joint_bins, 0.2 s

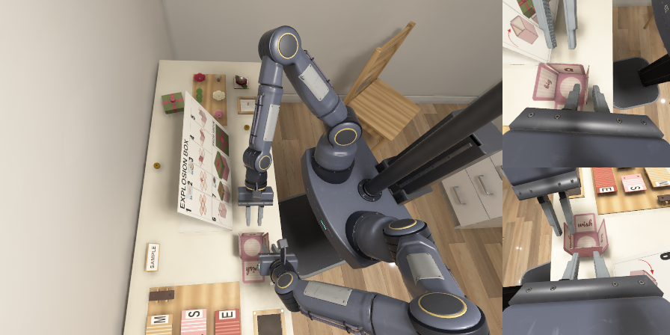R joints 22 41 35 121 -14 10 120, 422 -21 99, 19 64 -74, 96 -28 1, 26. L joints 5 38 6 114 21 35 54, 400 73 73, -8 -58 -81, -95 28 -11, 24. Torso joints 532. Base. Camera 567 146 923, -22 -39 -89, -94 32 9

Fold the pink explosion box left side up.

128 128 128 128 128 128 128 61 128 125 127 128 127 131 128 56 128 128 128 128
